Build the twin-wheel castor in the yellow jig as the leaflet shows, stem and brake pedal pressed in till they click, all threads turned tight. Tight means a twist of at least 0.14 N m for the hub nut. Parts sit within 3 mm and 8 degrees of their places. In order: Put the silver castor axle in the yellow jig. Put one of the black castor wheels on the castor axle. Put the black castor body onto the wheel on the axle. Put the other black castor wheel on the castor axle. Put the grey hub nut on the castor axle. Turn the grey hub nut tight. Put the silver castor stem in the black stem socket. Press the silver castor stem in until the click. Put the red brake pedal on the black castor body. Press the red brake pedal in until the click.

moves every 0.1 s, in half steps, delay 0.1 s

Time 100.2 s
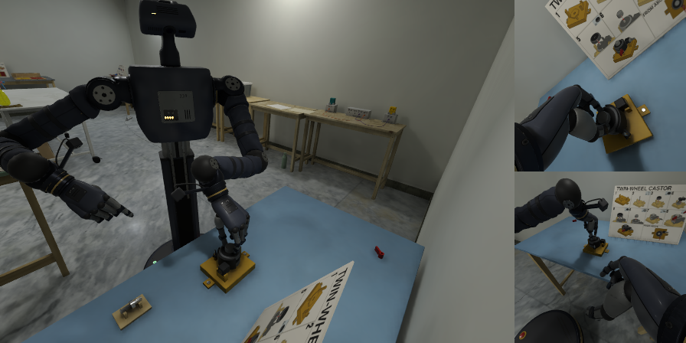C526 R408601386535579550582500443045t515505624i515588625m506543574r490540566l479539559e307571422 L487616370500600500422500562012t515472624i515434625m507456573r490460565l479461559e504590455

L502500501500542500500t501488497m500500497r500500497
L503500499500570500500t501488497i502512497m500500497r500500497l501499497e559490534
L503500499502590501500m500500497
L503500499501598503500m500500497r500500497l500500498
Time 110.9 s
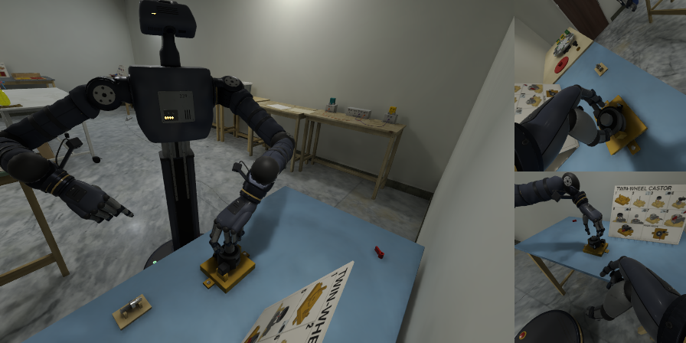C526 R408601386535579551582500443045t515505624i515588625m506543574r490540566l479539559e307571422 L487613370501600501566499575043t515483624i524425625m506424625r490460566l478461560e529573460

L500504500499422502500t501496500i500502500m500501500r500500499l501500499
L500504500500422500500t500501500i500501500m500501500r501500500l501500500
L498504499500422500500t500496500i500503500m500503500
L498504499500420500500t500499500i500499500m500501500r500500501
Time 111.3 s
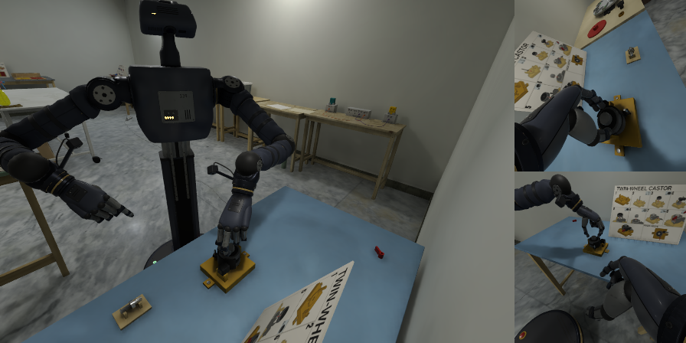C526 R408601386535579551582500443045t515505624i515588625m506543574r490540566l479539559e307571422 L487614370500600500513500599041t515482624i524426625m506425625r491460566l479461559e528578464

L498504499500420500500t500499500i500499500
L498504499501422498500
L500506500501422498500
L501506498501422498500
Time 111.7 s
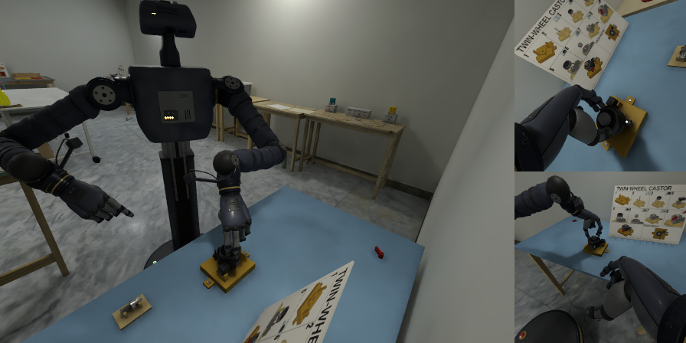C526 R408601386535579550582500443045t515505624i515588625m506543574r490540566l479539559e307571422 L487615370500600499455501589040t515481624i524426625m506425625r490460566l479461560e519584459

L502506501503420499500
L502504501503426499500e443502458
L499504502503440499500
L499502502503460499500
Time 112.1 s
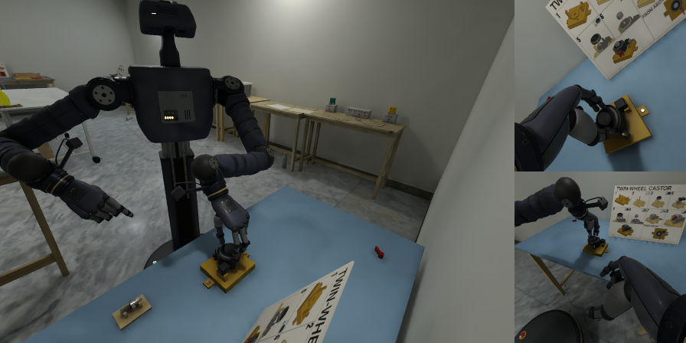C526 R408601386535579550582500443045t515505624i515588625m506543574r490540566l479539559e307571422 L487616369500600500415500553040t515481624i524426625m506425625r490460566l479461560e507585451

L499502502501480498500
L501500503
hold
hold
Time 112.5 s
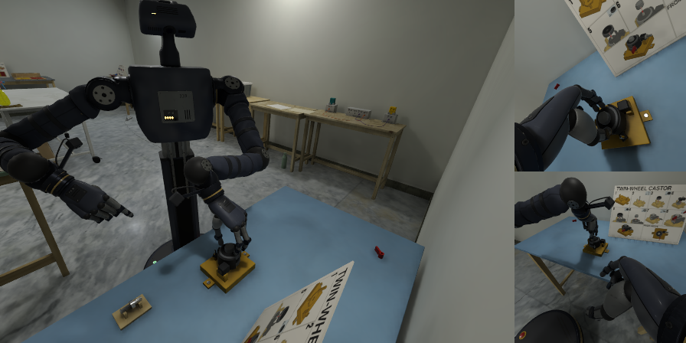C526 R408601386535579550582500443045t515505624i515588625m506543574r490540566l479539559e307571422 L487616370500600500411501546040t515481624i524426625m506425625r490460566l479461560e504585450

L500504500t500495500i500505500m500505500
L500506500502502501500
Li500505500m500505500
Lt500496500i500505500m500505500
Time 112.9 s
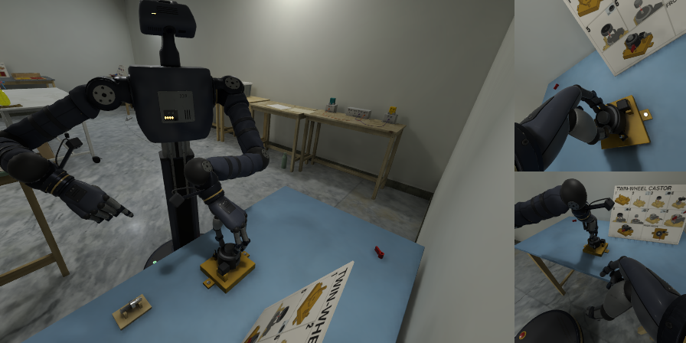C526 R408601386535579550582500443045t515505624i515588625m506543574r490540566l479539559e307571422 L487617370500600501411500546031t515476624i524430625m506430625r490460566l479461560e504585450

Lt500496500i500505500m500505500
Lt500496500i500505500m500505500
L500500500500502500500t500495500i500506500m500505500
Lt500495500i500503500m500505500
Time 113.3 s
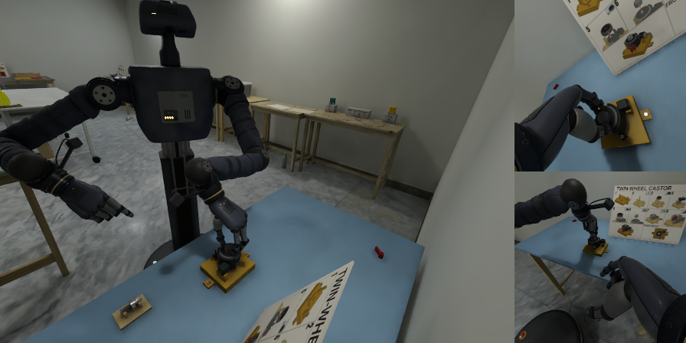C526 R408601386535579550582500443045t515505624i515588625m506543574r490540566l479539559e307571422 L487617370500600501412500547022t515473625i524436626m506436625r490460566l479461560e504585450

Lt500496499i500503499m500502499
L500500500500504500500t501487496i499506497m500505497r500499498l500500498
L502500501500520500500t502479493i498510497m499508496r500500497l500500497
L504500502500538500500t502477492i498511496m499510496r500500497
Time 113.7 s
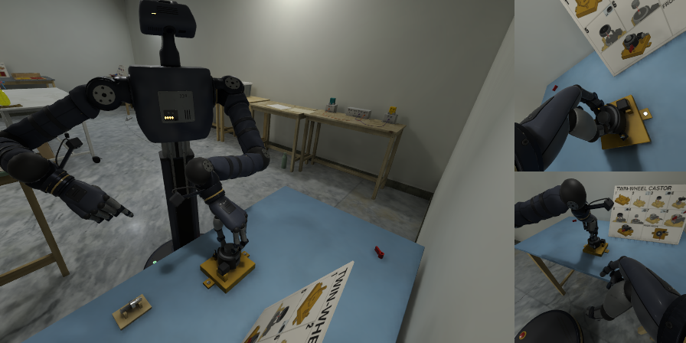C526 R408601386535579551582500443045t515505624i515588625m506543574r490540566l479539559e307571422 L487617370500600501415500553019t516470624i524436625m506437625r490460564l479461558e506586451

L502500501499560502500t501482494i498511497m500509497r500500497l501500497
L502500501499578502500t500486496i499510497m500507498r500500497e566490542
L502500501500584500500t500484495i499511497m500507497r500500497l501499498
L500500500500586500500t500482494m500508496r500500497l500500498
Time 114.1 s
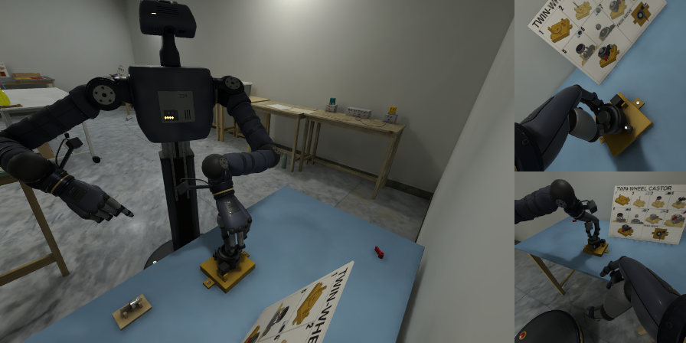C526 R408601386535579550582500443045t515505624i515588625m506543574r490540566l479539559e307571422 L488617370501600500454500589018t516470624i524436625m506438625r490460561l479461555e519584459

L498500499499588502500t501480493i498513496m500509496l500500498
L498500499499584502500t501479493r500499497l500500498
L497500501499570502500l500499498
L497500501499552502500e523476503
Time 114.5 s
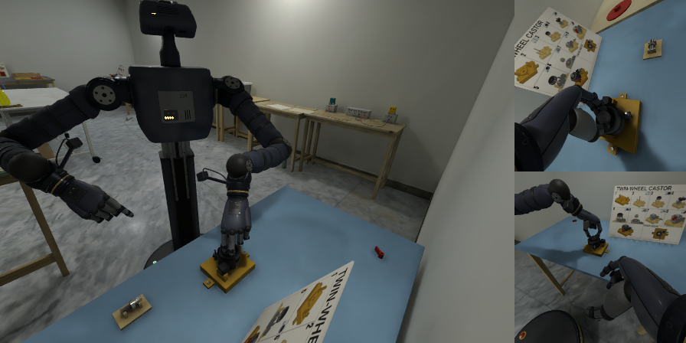C526 R408601386535579550582500443045t515505624i515588625m506543574r490540566l479539559e307571422 L487617370501600500514500599018t516470624i524437625m506438625r490459557l479460552e528579464

L497500501500528500500
Lt500485495i498509497m500506497r499499499l500499499
hold
Lt500483495i498510497m499507497r500499499
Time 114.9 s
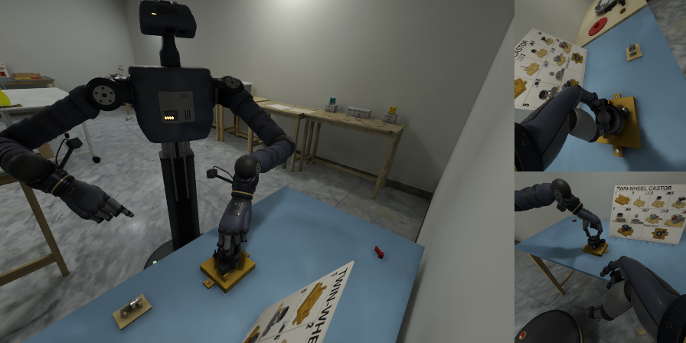C526 R408601386535579550582500443045t515505624i515588625m506543574r490540566l479539559e307571422 L487617370501600500526500597018t515470624i524437625m507438625r490458556l478459551e530577464

Lt500485496i499509498r500498499l500499500
Lt501478493i499512496m499510496
L500500500502502501500t502477492i498513496
L500500500502516501500t502475491i498514495m500511495
L500500500500538500500t502473490i498515495m500512495
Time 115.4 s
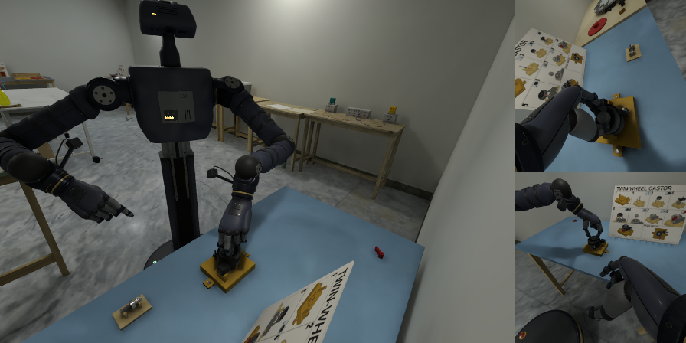C526 R408601386535579550582500443045t515505624i515588625m506543574r490540566l479539559e307571422 L487617370500600500530500595018t515470624i524437625m505438625r490457556l478458551e530576464

L502500501500552500500
L500502500500556500500
L500502500500556500500t501475490i497514495m500511495
L499500502500556500500t501472488i497516494m500511494
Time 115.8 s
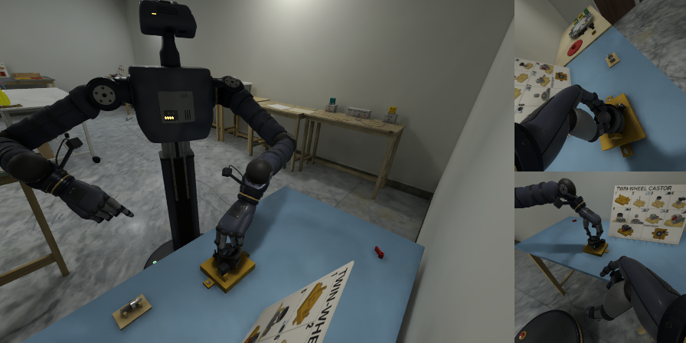C526 R408601386535579550582500443045t515505624i515588625m506543574r490540566l479539559e307571422 L487617369500600500566500575017t517470624i524437625m506439625r490457556l478458551e530573461

L499502502500556500500t501469487i497518494m500513494
L499502502500558500500t500467486i498519493
L498502504501558498500
L497502505501558498500t497468486
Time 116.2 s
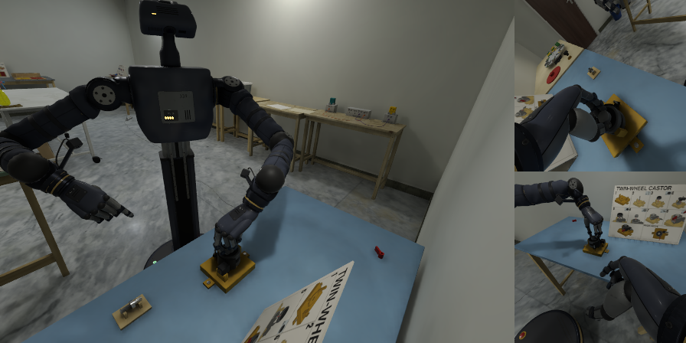C526 R408601386535579551582500443045t515505624i515588625m506543574r490540566l479539559e307571422 L487617369499600499591501542016t520470624i523436626m506440625r490457556l478458551e525570454

L497500505501544498500
Lt495468485
L499500506501506498500
Lt493467485m500510494
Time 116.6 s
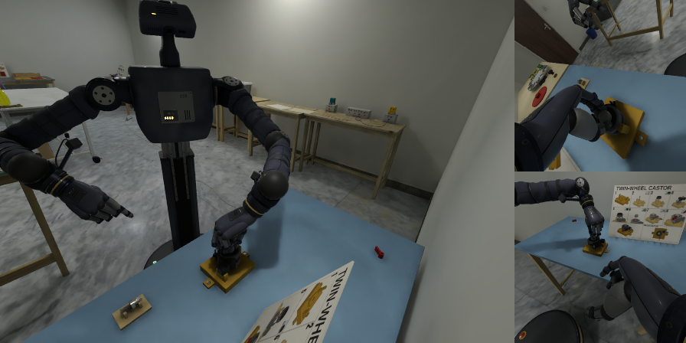C526 R408601386535579551582500443045t515505624i515588625m506543574r490540566l479539559e307571422 L487617369499600499597501524016t521470624i524436626m506441624r490457556l478458551e522569450

hold
L499498502500500500500
hold
Lt492468485
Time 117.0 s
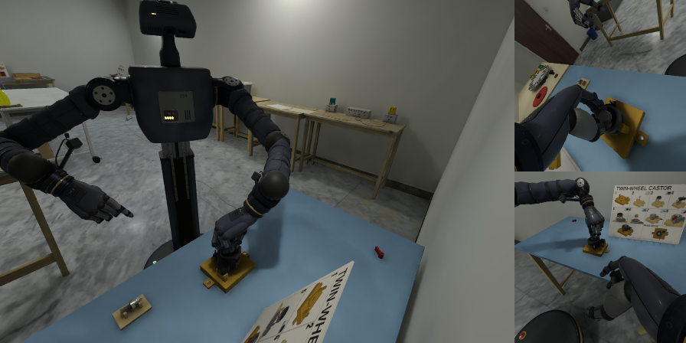C526 R408601386535579551582500443045t515505624i515588625m506543574r490540566l479539559e307571422 L487617369498600499597502525016t520470624i524436626m506441624r490457556l478458551e522569450

hold
L499500502500500500500
hold
Lt491468486m499510495
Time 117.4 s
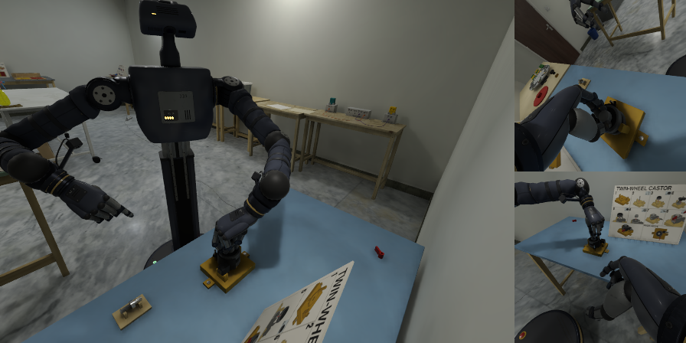C526 R408601386535579551582500443045t515505624i515588625m506543574r490540566l479539559e307571422 L487617369498600499597502526016t520469624i524436626m506441624r490457556l478458551e522569450

hold
L500500500500500500500
hold
hold
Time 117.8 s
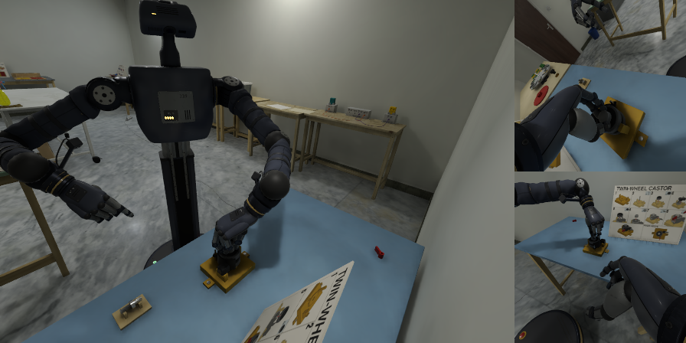C526 R408601386535579550582500443045t515505624i515588625m506543574r490540566l479539559e307571422 L487617369498600499596503526016t518469624i524436626m506441624r490457556l478458551e522569450

Lt492468486
Lt493472488i497517494m500509495
L498500504501504498500t496488496i499507498m500504498
L496500507502508496500t500501500i500499500m500499500
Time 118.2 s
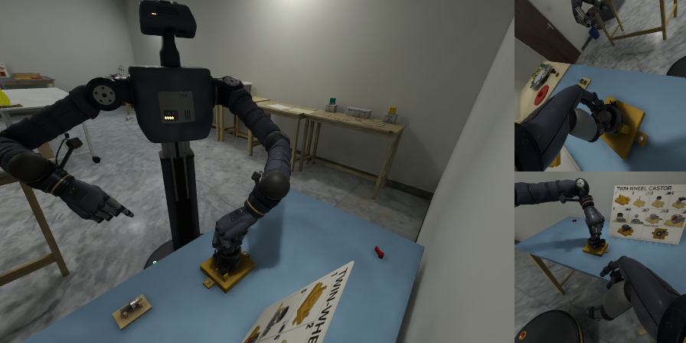C526 R408601386535579550582500443045t515505624i515588625m506543574r490540566l479539559e307571422 L488617369498600499597502526017t517470624i524435626m505441625r490457556l478458551e522569450

L496500507500506496500t500502500i501498500m500498500
Lt500502500i501497500m500496500
L500500504501502498500t500502500i500496500m500496500
Lt499506500i500492500m500491500r500502504l500502503
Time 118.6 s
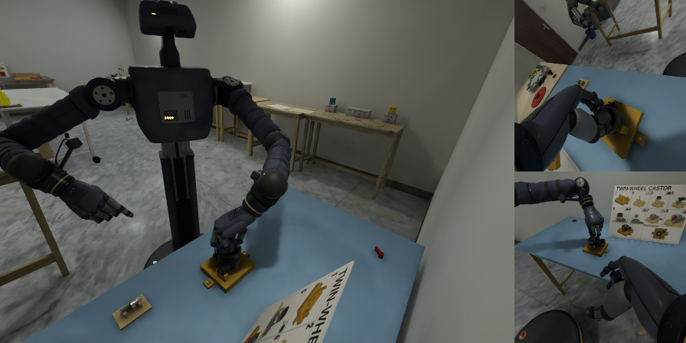C526 R408601386535579550582500443045t515505624i515588625m506543574r490540566l479539559e307571422 L487617370500600500597500523024t518473624i524433625m505437625r490457556l478458551e522569450

Lt498506500i499492500m501490500l500501503
Lt498503500i500497500m501494500r500502507l501502505
Ll501500503
Li500502500r500500504l500500503
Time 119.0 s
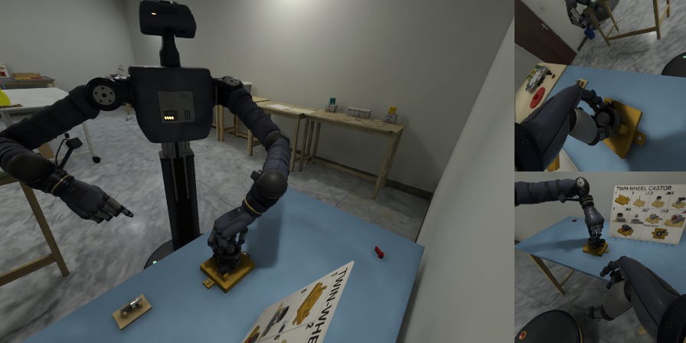C526 R408601386535579550582500443045t515505624i515588625m506543574r490540566l479539559e307571422 L487617370500600500597500523036t516478624i524427626m506428625r490459563l478460556e522569449

Lt499500500i500502500r500500502l500500502
Lr500500502
L500498500l500500501
L500496500l500500501
hold
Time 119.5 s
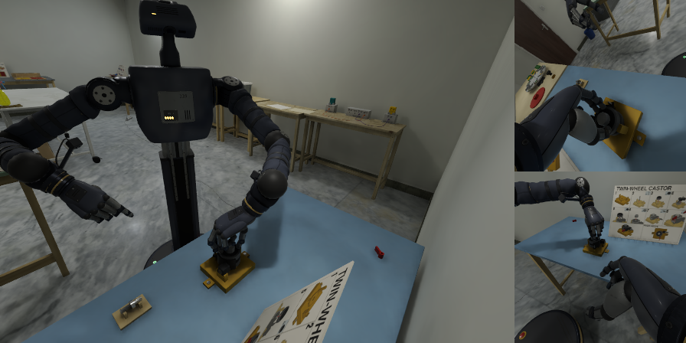C526 R408601386535579550582500443045t515505624i515588625m506543574r490540566l479539559e307571422 L487616370500600500597500523035t515478624i524429626m506428625r490459565l478460558e522568449

hold
hold
R510506482t500506500i500493500 L502480501l501501501
R520512463500502500500t500511500i500488500 L507460504498498499500
R529518443500504500500t500511500 L529458522491488495500
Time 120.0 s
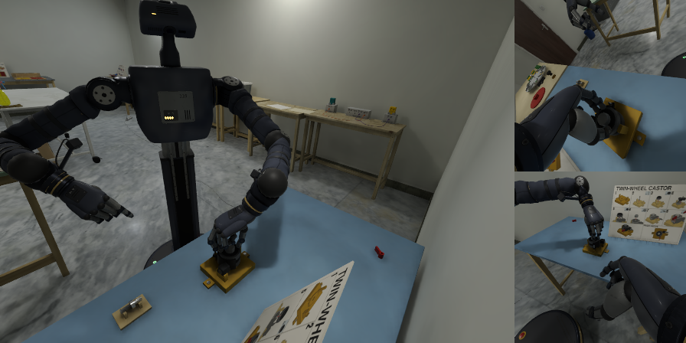C526 R409602383535579550582500442040t515509625i515583625m506543574r490540566l479539559e310574420 L487613370500600500597500523035t515478624i524429626m506428625r490459566l479461559e524567450

R536522429500504500500t500503500 L553470545483480489500
R542524423500504500500t500502500 L570482560480476487500
R546524420500506500500t500502500 L572488564480476487500
R543528416498506499500t500500499i500498500 L570492563480476487500e558492607
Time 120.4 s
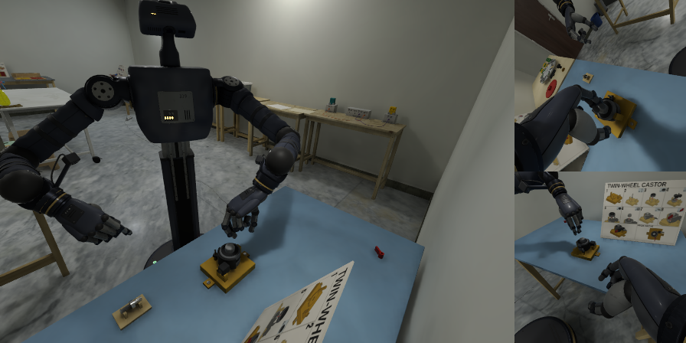C526 R417607367537578550580500440029t515516625i515576625m506543574r490540566l479539559e325582410 L500607379510599487592496538035t515478624i524429626m506428625r490459566l479461559e539568470

R542530414498506499500t500505499i500493499m500500499r500500499 L570494560481476485500
R541530415500506500500t500501500i500499500m500500501r499500500 L571496561481476485500
R542532418500506500500i500502500m500500501r500500501 L571498561480476487500
R539534423497506501500r500500501 L573498562480476487500
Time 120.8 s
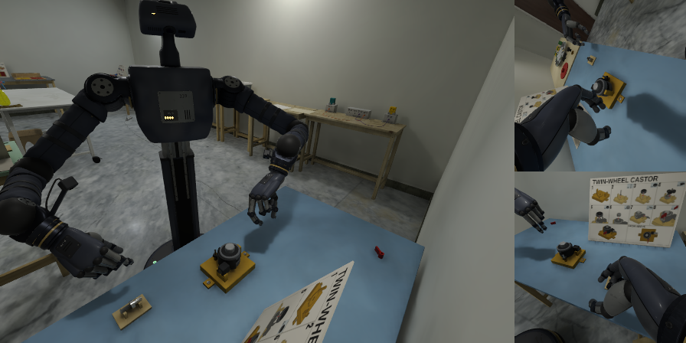C526 R426614348539578549578500437024t515518624i515573625m506543574r490540566l478539559e343585400 L516606392524594475583493556035t515478624i524429626m506428625r490459566l479461559e548565494

R533536434497506501500 L572498560480476487500
R522536455 L572500560481476485500
R512530474498504499500 L570500560481476485500
R504518488 L566500559480476487500
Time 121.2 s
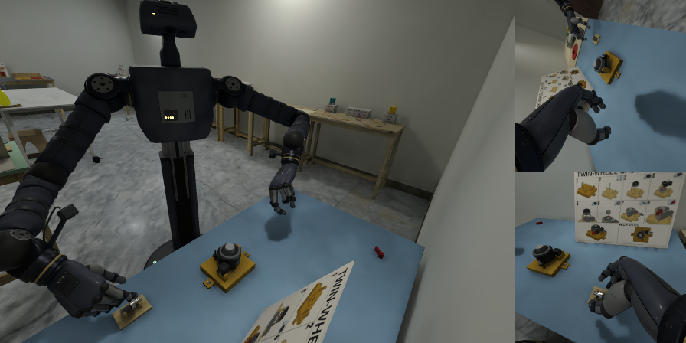C526 R433621336540578548576500435027t515518624i515575625m506543575r490540566l479539559e355584395 L534605405539586467570495571035t515478624i524429626m506428625r490459566l479461559e551557516

Rt500501500 L562500554480478487500
R498500499 L550500543486482488500
L535500528490488493500
L518502512
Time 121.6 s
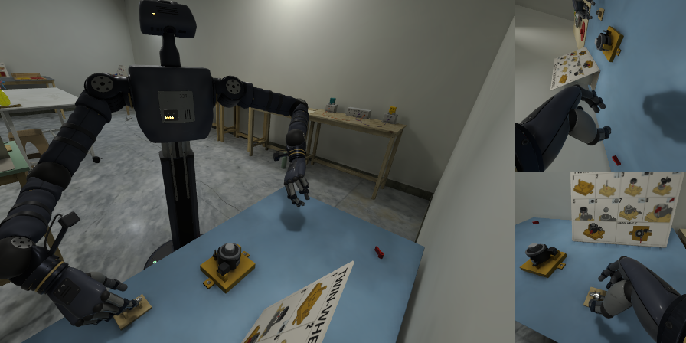C526 R433623335541578547575500434026t515518624i515575625m506543575r490540566l479539559e355584395 L546605416551578463559500581035t515478624i524429626m506428625r490459566l479461559e551549529

hold
L502500501
hold
R499502502t500504500i500496500
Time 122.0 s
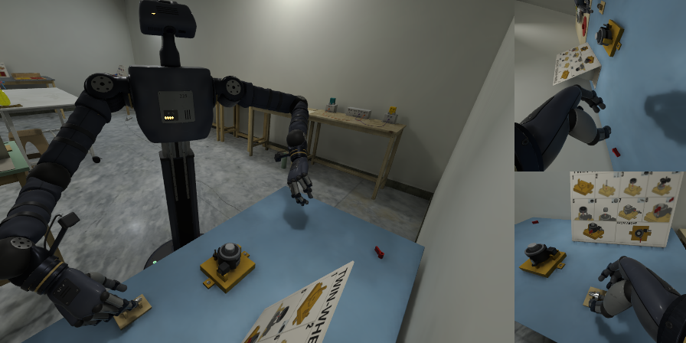C526 R433623335541578547575500434026t515519624i515575625m506543575r490540566l479539559e355584395 L548605417552577463558500582035t515478624i524429626m506428625r490459566l479461559e551548529

R500514500t500505500
R500526500502502501500t500505500i500496500
R500530500t500504500i500496500
R500528500t500504500i500496500
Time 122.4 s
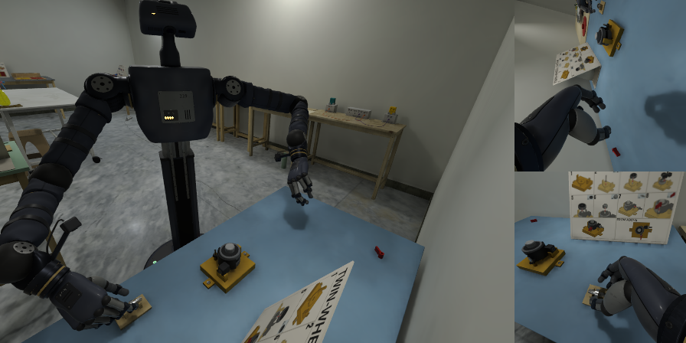C526 R433628335541578547575501434018t515524624i515570625m506543575r490540566l479539559e357586396 L548605417552577463558500582035t515478624i524429626m506428625r490459566l479461559e551548529

R500520500t500504500i500496500
R500514500t500504500i500496500
Rt500504500i500496500
Rt500504500i500495500
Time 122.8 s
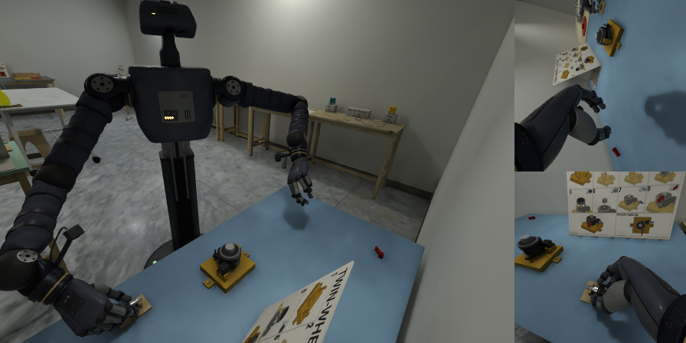C526 R433631335541578547575500434011t515529624i515565625m506543575r490540566l479539559e358586396 L548605417552577463558500582035t515478624i524429626m506428625r490459566l479461559e551548529

Rt500504500i500495500
Rt499504500i500495500
Rt500501500i500499500
Rt500505498i501495498m500500498r500500498
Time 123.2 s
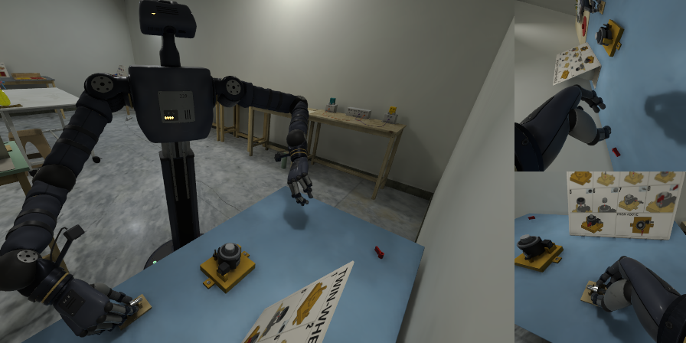C526 R433631335541578547575500434007t515531625i515562626m506543575r490540566l479539559e358586396 L548605417552577463558500582035t515478624i524429626m506428625r490459566l479461559e551548529

Rt501509497i502491497m500500497r500500497l501500497
Ri501492497m500500497r500500497
Ri501492498m500500497r500500497
Rm500500497r500500497l501501497
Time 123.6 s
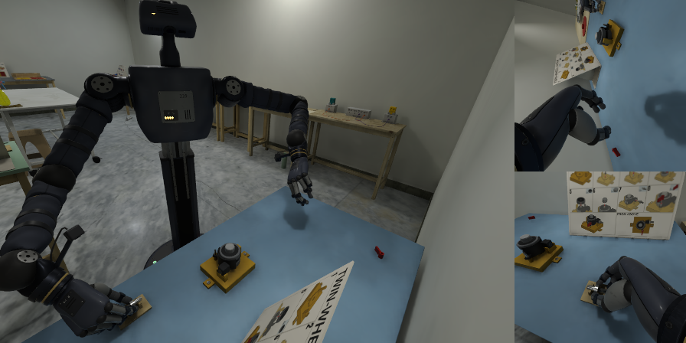C526 R433631335541578547575500434006t515532624i516561625m507543571r490540563l479539556e358586396 L548605417552577463558500582035t515478624i524429626m506428625r490459566l479461559e551548529

R500496500m500500497r500500497
R502480501m500500497r500500497l500501498
R508464502m500500497r500501497l500500498
R535460510
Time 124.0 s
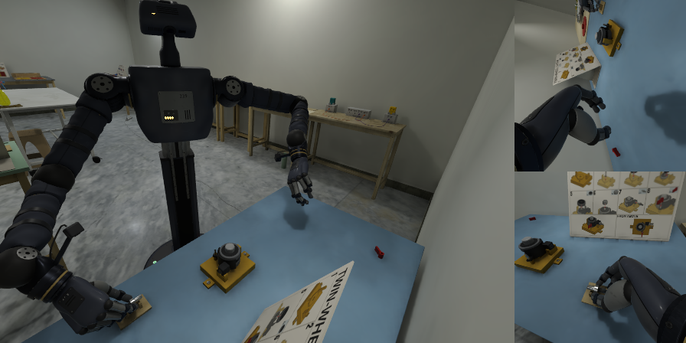C526 R434627335541578547575500434006t515532624i516561625m507544567r490540559l479540553e357586396 L548605416552577463558500582035t515478624i524429626m506428625r490459566l479461559e551548529

R568466521m500500497r500501498l500501498
R591474529500502500500
R599484531
R601492532497502501500m500501498r499501499l500501499
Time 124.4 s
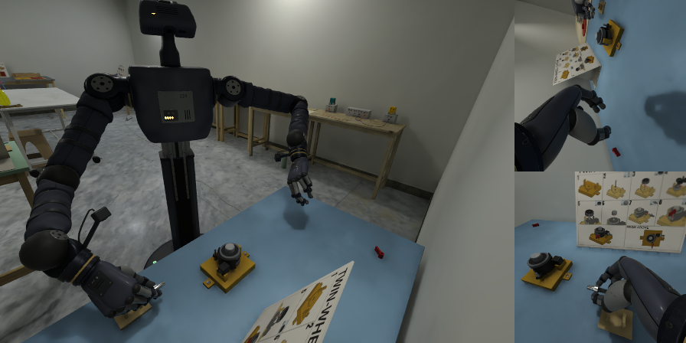C526 R452621340542578547574501433006t515532624i516561625m507544564r490541557l479541551e365586395 L548605417552577463558500582035t515478624i524429626m506428625r490459566l479461559e551548529

R599498531e554500497
R592504532e555498500
R581510530500502500500r500501499e552502505
R556516526
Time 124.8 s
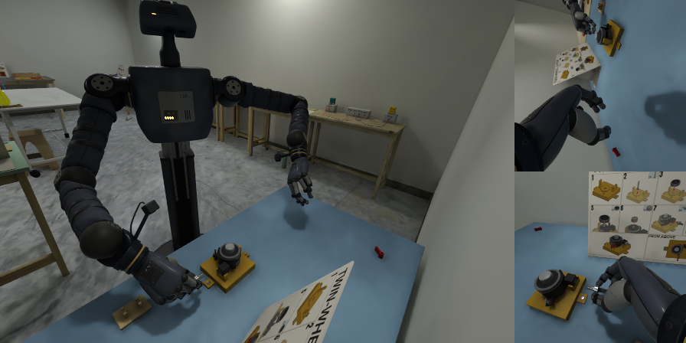C526 R473622347542579546574500432006t515532624i516561625m507545563r490542556l478542551e377586395 L548605417552577463558500582035t515478624i524429626m506428625r490459566l479461559e551548529

R532520522
R511514513
hold
hold
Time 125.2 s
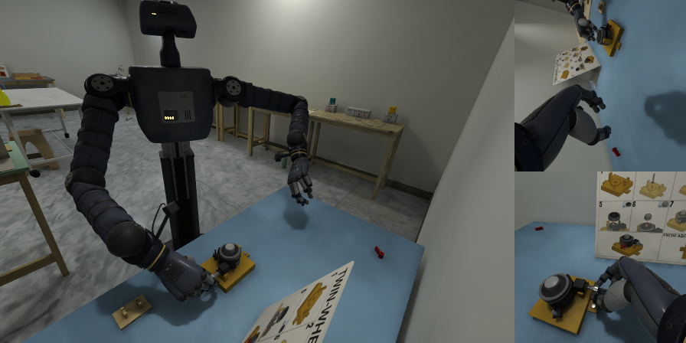C526 R477625350542579546573500432006t515532624i516561625m507545563r490543556l478542551e380588397 L548605417552577463558500582035t515478624i524429626m506428625r490459566l479461559e551548529

hold
R502498501
R503498504
R504498505
R503500504
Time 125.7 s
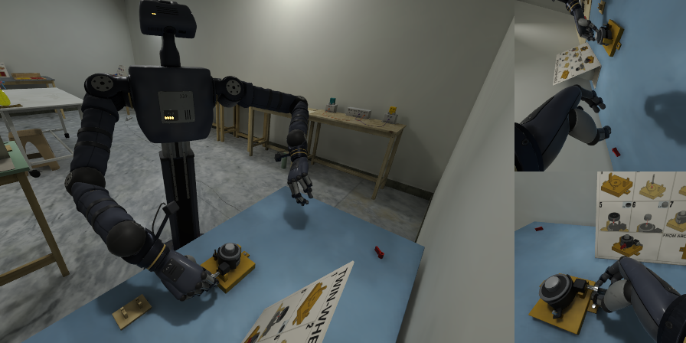C526 R478625350542579545573500432006t515532624i516561625m507545563r490543556l478542551e380588397 L548605417552577463558500582035t515478624i524429626m506428625r490459566l479461559e551548529

R503500504
R503500506
R503500506
R504500505
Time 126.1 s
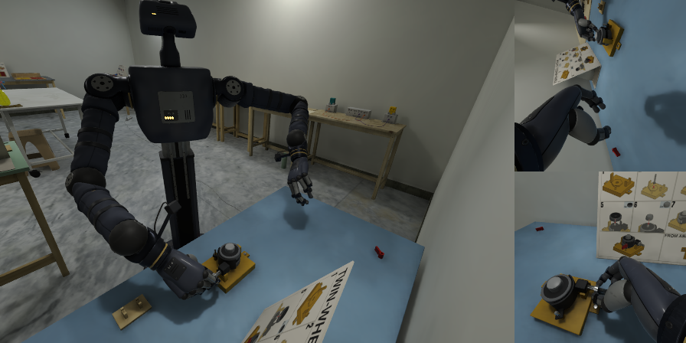C526 R478625351542579546573500432006t515532624i516561625m507545563r490543556l478542551e380588397 L548605417552577463558500582035t515478624i524429626m506428625r490459566l479461559e551548529

R503498504
hold
hold
hold
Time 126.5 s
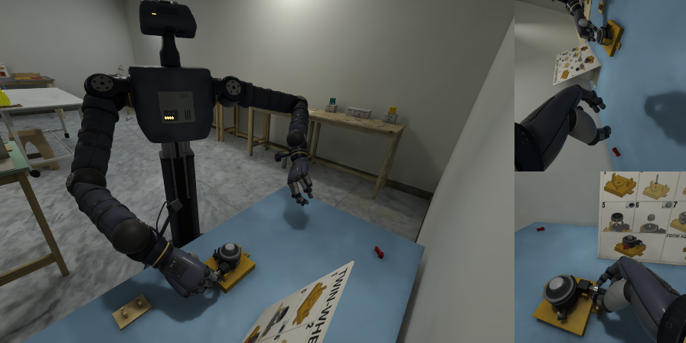C526 R479625352542579545573500432006t515532624i516561625m507545563r490543556l478542551e380588397 L548605417552577463558500582035t515478624i524429626m506428625r490459566l479461559e551548529

R503500504t502508498
R504500505
R506500506
R504500505
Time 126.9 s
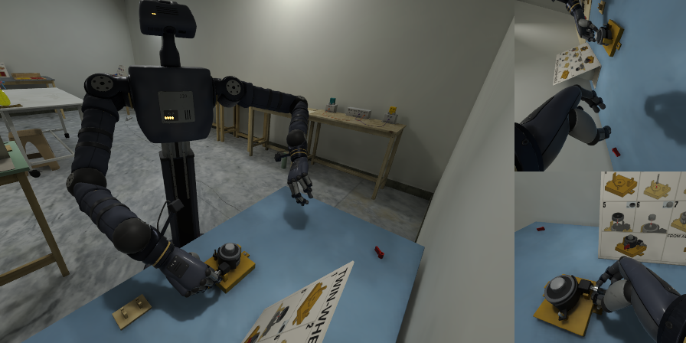C526 R479625352542579545573500432006t516532624i516561625m507545563r490543556l478542551e380588397 L548605417552577463558500582035t515478624i524429626m506428625r490459566l479461559e551548529

hold
hold
hold
Rt500504499i500496499
Rt499500500i500499500
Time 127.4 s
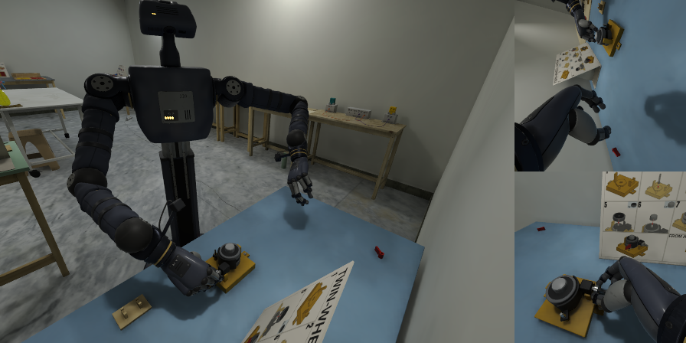C526 R480625353542579546573500432006t516532624i516561625m507545563r490543556l478542551e380588398 L548605417552577463558500582035t515478624i524429626m506428625r490459566l479461559e551548529

Rt500498500i500501500
Rt500497500i500503500
Rt501497500i500504500
Rt500495500i500506500m500500502r500499502l500499501
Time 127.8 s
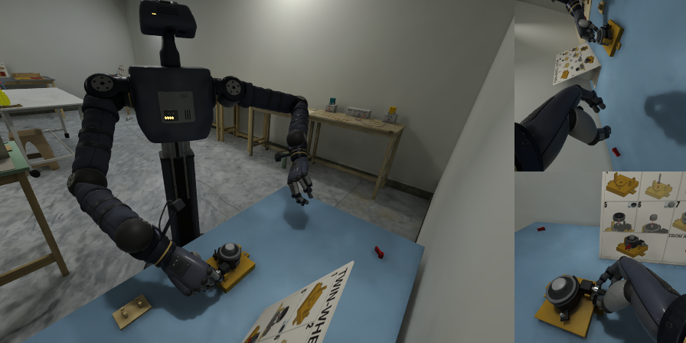C526 R480625353542579546573500432010t515529624i516564626m507545563r490543556l478542551e380588397 L548605417552577463558500582035t515478624i524429626m506428625r490459566l479461559e551548529

Rm500497504r500497503l501498505
Rm500498507r500498506l500499504
Rm500499507r500499504l501498504
Rm499501506l500499504
